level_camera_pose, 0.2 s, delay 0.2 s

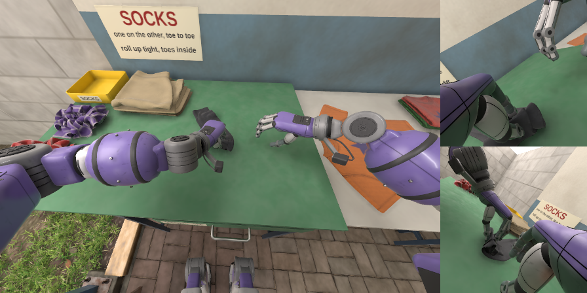R 150 375 292, -37 91 20, -80 -42 43, 41, tips 15 19 124, 21 75 125, 4 75 125, -13 76 122. L 5 419 316, 21 93 30, -34 35 -87, 6, tips 15 -32 126, 19 -53 126, 4 -52 126, -13 -48 122. Base. Head 0 55. Camera 1277, 0 82 57, 100 0 0
R537594323463591520420458543041t500500500i500500500m500500500r500500500 L501605329521593530466535413006t500500500i500500500m500500500r500500500 B500500500 E500500

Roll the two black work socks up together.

L501601329525596510477515404000t503470488i501517493m501509495r500501500
